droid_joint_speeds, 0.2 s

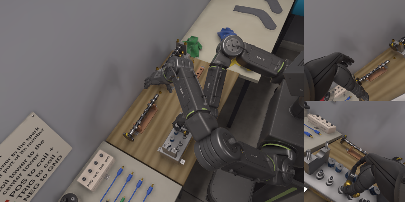R joints 111 1 -113 107 63 -68 125, 455 118 123, 2 21 -98, 100 -7 1, 40, tips 13 3 105, 13 73 105, 6 38 53, -8 35 47, -18 35 43. L joints 140 24 -119 87 104 -68 57, 565 88 374, 0 0 -100, -100 0 0, 81, tips 13 10 103, 18 -89 104, 3 -90 105, -11 -90 102, -24 -88 86. Torso joints 696. Base. Camera 275 560 1108, 33 -45 -83, -88 -46 -10

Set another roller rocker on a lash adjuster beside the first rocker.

[-0.01, -0.01, 0.00, -0.01, 0.00, -0.01, 0.00, 0.70, 0.000, 0.000, 0.000, 0.000, 0.000, 0.000, 0.000, 0.000, 0.000, 0.000, 0.000, 0.000, 0.000, 0.000, 0.000, 0.00, 0.00, 0.00, 0.00, 0.00, 0.00, 0.00, 0.00, 0.000, 0.000, 0.000, 0.000, 0.000, 0.000, 0.000, 0.000, 0.000, 0.000, 0.000, 0.000, 0.000, 0.000, 0.000, 0.000, 0.000, 0.000, 0.00]
